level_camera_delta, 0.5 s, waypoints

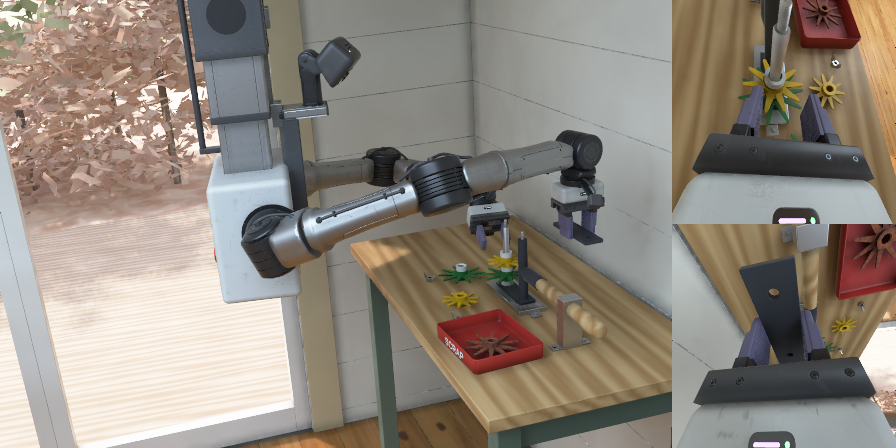R 448 635 1631, 0 100 0, -97 0 -25, 39. L 322 752 1904, 7 47 -88, -100 0 -8, 48. Base. Camera 868, -3 33 94, 100 10 0

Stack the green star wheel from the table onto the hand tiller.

R500499500500500500490 L419550579500500500500 B500500500
